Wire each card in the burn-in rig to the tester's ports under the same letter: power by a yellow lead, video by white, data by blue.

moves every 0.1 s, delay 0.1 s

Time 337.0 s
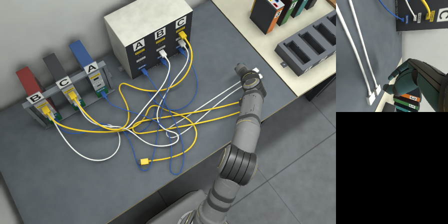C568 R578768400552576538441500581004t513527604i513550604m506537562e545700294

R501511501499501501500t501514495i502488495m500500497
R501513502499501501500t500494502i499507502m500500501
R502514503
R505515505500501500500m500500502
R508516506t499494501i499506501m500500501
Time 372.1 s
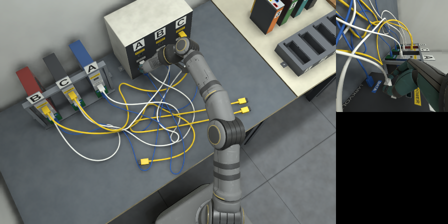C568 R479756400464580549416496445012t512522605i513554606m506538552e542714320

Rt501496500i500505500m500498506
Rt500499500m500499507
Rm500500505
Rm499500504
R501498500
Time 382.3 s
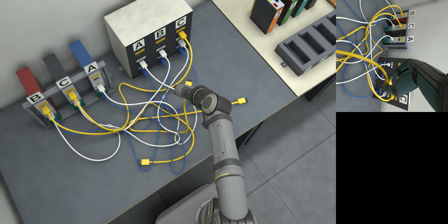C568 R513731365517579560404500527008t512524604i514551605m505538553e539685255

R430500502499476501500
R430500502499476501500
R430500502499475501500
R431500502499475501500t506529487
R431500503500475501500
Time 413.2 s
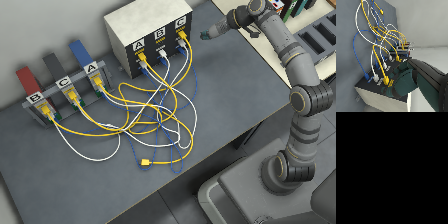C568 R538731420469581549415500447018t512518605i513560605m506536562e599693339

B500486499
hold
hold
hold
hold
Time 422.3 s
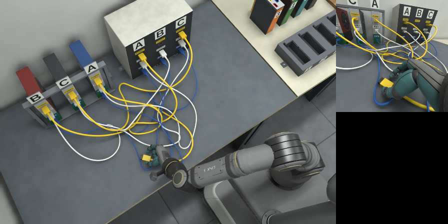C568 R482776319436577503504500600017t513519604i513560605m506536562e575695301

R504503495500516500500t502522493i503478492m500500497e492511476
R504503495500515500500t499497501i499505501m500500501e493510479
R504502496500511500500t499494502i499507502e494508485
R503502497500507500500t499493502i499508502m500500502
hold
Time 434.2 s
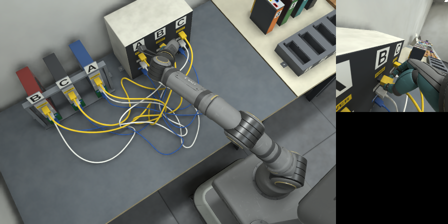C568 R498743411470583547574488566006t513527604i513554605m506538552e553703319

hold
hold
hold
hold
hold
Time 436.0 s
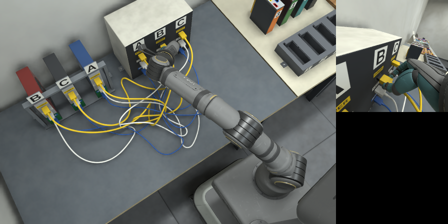C568 R498744411472583548578491562006t516527605i513553605m506538552e552704319

hold
hold
R499501504
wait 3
R500500504
R500499504
hold
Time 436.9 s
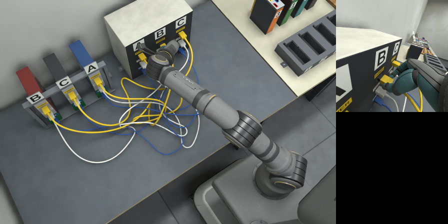C568 R498743411472583548578491562006t515527605i513553605m506538552e551705320

hold
R500500504
R500502504
R500503504
R500504504
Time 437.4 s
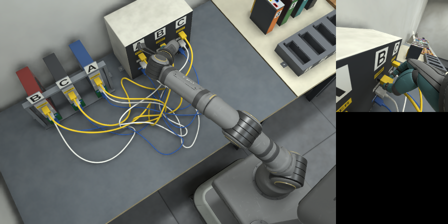C568 R498743411472583548578491562006t515527605i513553605m506538552e551705320

hold
R499502504
hold
R499500504
hold
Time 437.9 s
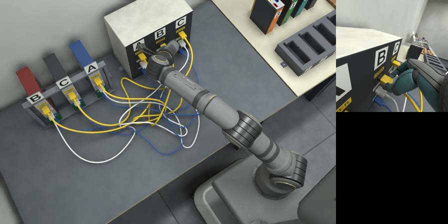C568 R498743411472583548578491562006t515527605i513553605m506538552e551705320

hold
hold
R501501502
R502501500
R503501498
R503500497
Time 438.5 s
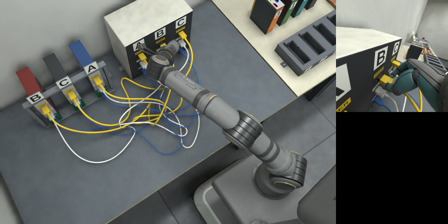C568 R498743411472583548578491562006t515527605i513553605m506538552e552705320

hold
R502499498
hold
hold
hold
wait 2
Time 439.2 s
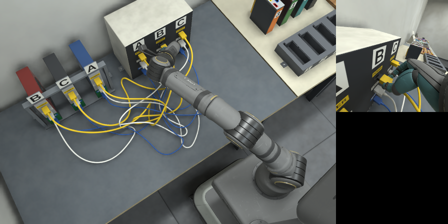C568 R499744410472583548578491562006t516527605i513554605m506538552e552704319

R500499500
R499499501
R499499502
R498500504
R498500505
R498500505
R498500505
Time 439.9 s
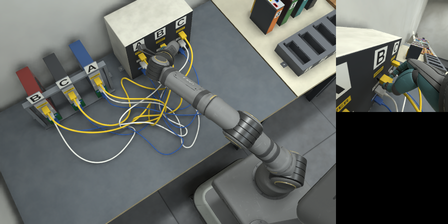C568 R498743411472583548578491562006t516527605i513553605m506538552e552705320

R498500505
hold
hold
hold
R499500503t503532484i506468483
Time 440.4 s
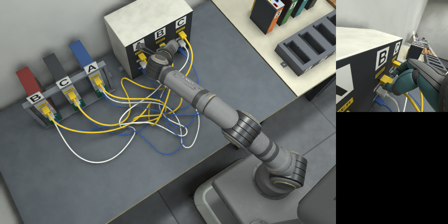C568 R497743412472583548578491562006t515527605i513554605m506538552e551706321

R498500504t504534482i507466481
R496500505t504535482
R495500506
R495500507
R495499507i508466480
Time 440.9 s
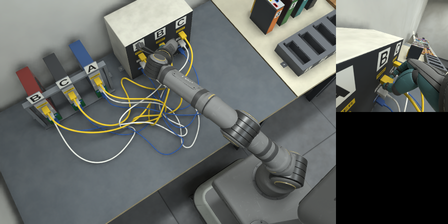C568 R497743412472583548578491562006t515527605i513553605m506538552e551707321

R496499506
hold
R497502505
R497505505
R497506505
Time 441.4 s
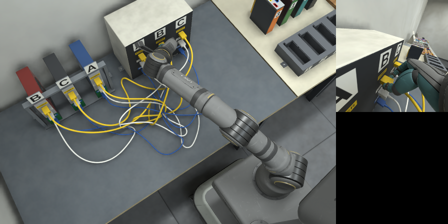C568 R496743413472583548578491562006t514527604i513554605m506538552e550708322

R497505505
R497501504
R497498504
hold
R497498504
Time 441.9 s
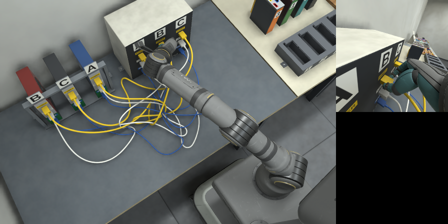C568 R496743413472583548578491562006t515527605i513554605m506538552e550708322

R497501504
R497503505
R498504505
hold
R497503504
R497501504
hold
R498501503
R500501501
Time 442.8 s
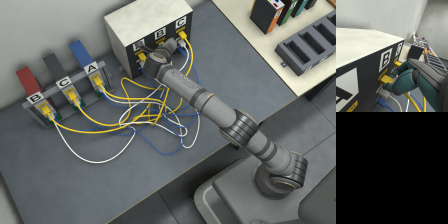C568 R496743413472583548578491562006t514527605i513553605m506538552e550708322

R503500499
R503500499
hold
hold
hold
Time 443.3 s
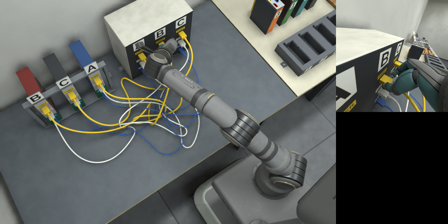C568 R497743413472583548578491562006t516527605i513553605m506538552e551707321

hold
Rt502528488i505473488
Rt501510497i502490497
Rt500499500i500501500
R501499500t500499500i500501500
Rt500499500i500502500
Rt500498500i500502500
Rt499494500i500505500m500500502
Rt497493499i499506500m500499505
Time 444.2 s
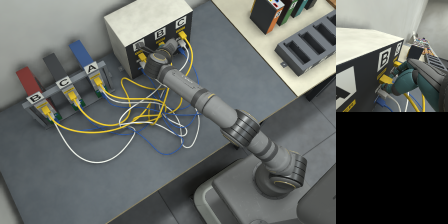C568 R497743413472583548578491562011t517524605i513556605m506538552e551706321

Rt497495500i500504500m500499507
Rt497498500i500501500m500499506
R501499500t498500500i500499500m499500505
R503496498
R505492495m500500502
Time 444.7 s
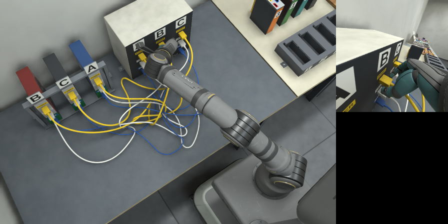C568 R497743413472583548578491562018t513518605i513561605m506536560e551706321

R509485490
R513479484t500498500i500502500m500500501
R518471479t500492500i500508500
R524465475t500490500i500510500
R531461473
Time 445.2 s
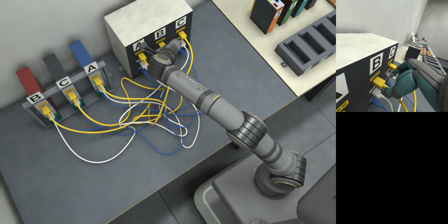C568 R500737408472583548578491562021t513516605i513563605m505536562e555701317

R537460473t500499500i500500499
R543462473t500497500i500503500
R548467474t500494500i500506500
R553474474
R556480474
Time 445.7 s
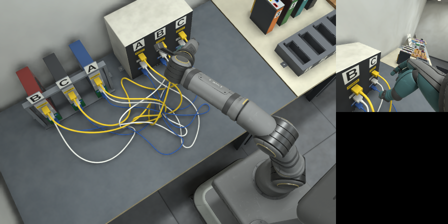C568 R514722397471583548578491562034t513508605i513571605m505536562e571689309

R553485476
R547489480
R536492485
R526495490
R515497494
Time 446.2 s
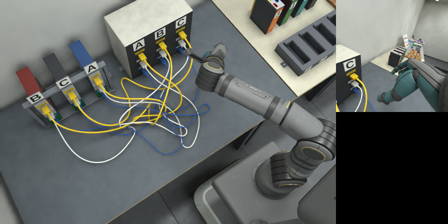C568 R534716388471583548578491562040t513503605i513575605m505536562e595684306

hold
R502499500
hold
hold
hold
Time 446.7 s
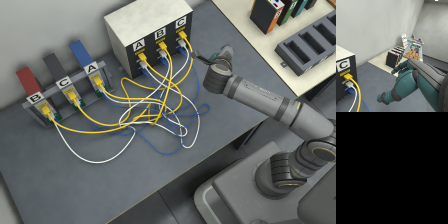C568 R538715386472583548578491562040t513503605i513575605m505536562e599684306

hold
hold
hold
hold
hold
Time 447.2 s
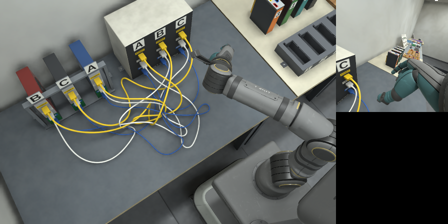C568 R538715386472583548578491562040t513503605i513575605m505536562e599684306

hold
hold
hold
hold
hold
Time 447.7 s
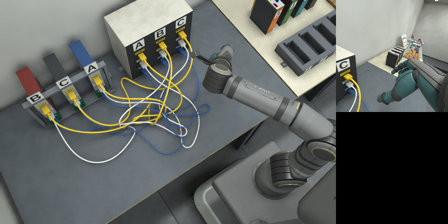C568 R538715386472583548578491562040t513503605i513575605m505536562e599684306

done
